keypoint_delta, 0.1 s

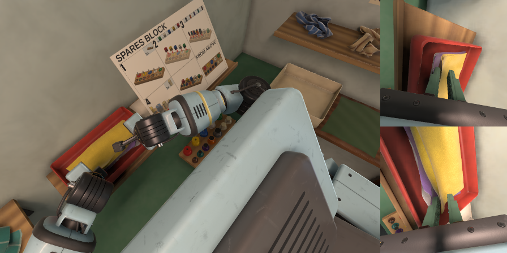R -222 585 352, -50 76 42, -58 -65 48, 17. L -343 584 200, -51 75 42, -58 -66 47, 16. Base. Camera 969, -5 84 54, 100 6 0

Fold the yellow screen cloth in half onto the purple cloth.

R497497502503503497497497502 L498497503496496502503504497 B500500500
